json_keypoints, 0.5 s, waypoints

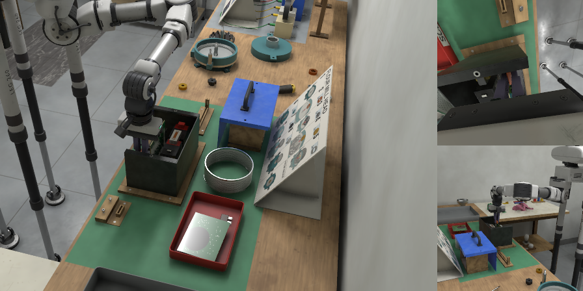R 616 -160 111, 0 0 -100, -97 -23 0, 8. Base. Camera 1191 -964 967, -30 71 -64, 90 44 7
{"arm": {"points": [616.0, -159.7, 231.2, 629.7, -157.0, 111.2, 602.4, -163.4, 111.2]}, "base": [0.0, 0.0, 0.000]}

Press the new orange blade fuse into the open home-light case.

{"arm": {"points": [616.4, -158.8, 214.9, 626.5, -157.1, 95.0, 607.0, -161.6, 94.9]}, "base": [-0.1, 0.0, 0.000]}
